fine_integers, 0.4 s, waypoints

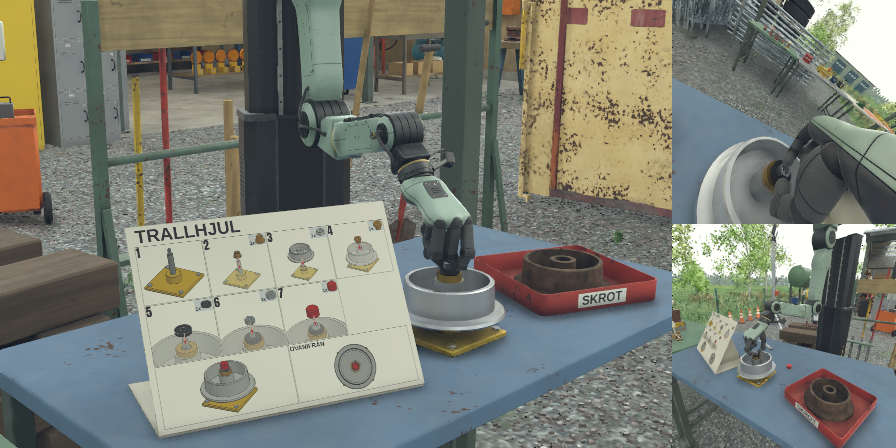R 591 97 124, 4 1 -100, 98 20 4, 10, tips 21 35 130, 24 74 130, 8 54 76, -13 52 68. Base. Camera 2029 -529 614, -93 27 -25, 28 96 0
59118,9674,12414,19756,24127,429,1044,2056,3452,12977,2376,7398,13032,812,5413,7555,-1345,5220,6768,0,0,0

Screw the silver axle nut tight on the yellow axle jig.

59321,10000,12415,15425,27160,493,1330,2035,3239,13007,2335,7649,13039,815,5335,7560,-1344,5229,6770,3,-1,-2
